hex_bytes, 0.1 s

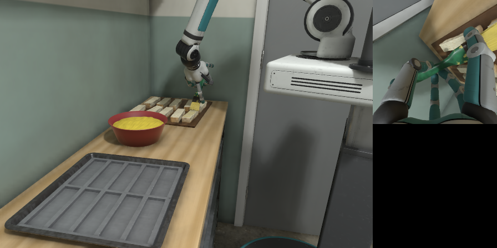R 72 247 1229, 26 65 72, -94 0 34, 18, tips 0 -17 147, 89 -29 145, 10 13 146, -10 14 147, -96 -31 142. Base. Camera 1205, 1 34 94, 100 -2 0

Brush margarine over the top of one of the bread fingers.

7D38007ED800800800FB5800800800800800800800800800800800800800800800800800800
